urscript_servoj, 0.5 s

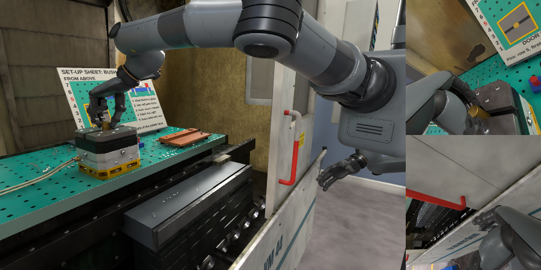R joints -46 26 -7 117 -88 68 -169, 214 -80 840, -37 92 -8, 78 27 -56, 96, tips 17 -13 122, 29 106 123, 6 107 125, -18 107 121. L joints 89 117 -95 86 -105 54 -139, 496 655 1086, 4 18 -98, -69 -71 -15, 16, tips 17 -29 123, 25 -62 124, 6 -61 124, -14 -42 57. Torso joints 647. Base. Camera -202 789 1216, 81 -53 -25, -55 -83 -1
servoj([-0.8024, 0.4616, -0.1240, 2.0470, -1.5384, 1.1855, -2.9484]) # right
rq_move(0) # right
set_thumb([0.017, -0.013, 0.122]) # right
set_index([0.029, 0.106, 0.123]) # right
set_middle([0.006, 0.107, 0.125]) # right
set_ring([-0.018, 0.107, 0.121]) # right
servoj([1.5613, 2.0463, -1.6529, 1.5066, -1.8401, 0.9458, -2.4301]) # left
rq_move(213) # left
set_thumb([0.017, -0.029, 0.123]) # left
set_index([0.025, -0.062, 0.124]) # left
set_middle([0.006, -0.061, 0.124]) # left
set_ring([-0.014, -0.042, 0.057]) # left
set_torso([0.647])
set_base([0.000, 0.000, 0.0000])

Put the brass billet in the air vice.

set_index([0.029, 0.106, 0.124]) # right
servoj([1.5593, 2.0447, -1.6545, 1.5056, -1.8405, 0.9427, -2.4282]) # left
rq_move(201) # left
set_thumb([0.016, -0.027, 0.123]) # left
set_index([0.025, -0.065, 0.124]) # left
set_middle([0.006, -0.064, 0.124]) # left
set_ring([-0.013, -0.042, 0.057]) # left
set_base([0.000, 0.000, 0.0001])
